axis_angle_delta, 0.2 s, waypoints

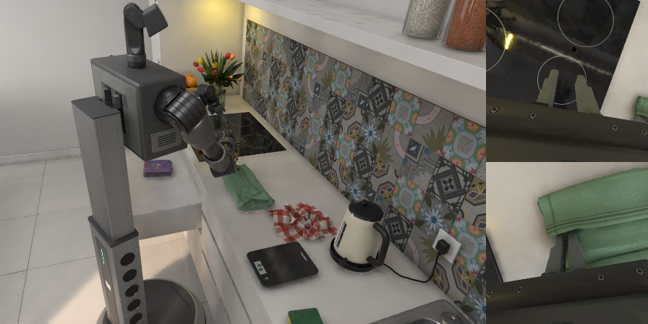R 553 25 373, 32 -13 -94, -37 -93 0, 7. L 674 271 528, 52 -7 -85, -20 -98 -4, 28. Base. Camera -525 -1145 1323, 60 62 -50, 74 -67 6

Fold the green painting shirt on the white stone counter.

right position: 0.0 -0.1 0.2; rotation: 0.76 -0.51 -0.40 1.2; gripper: 0.2
left position: 0.0 0.0 0.0; rotation: -0.03 0.09 1.00 0.5
base: 0.0 0.0 0.0
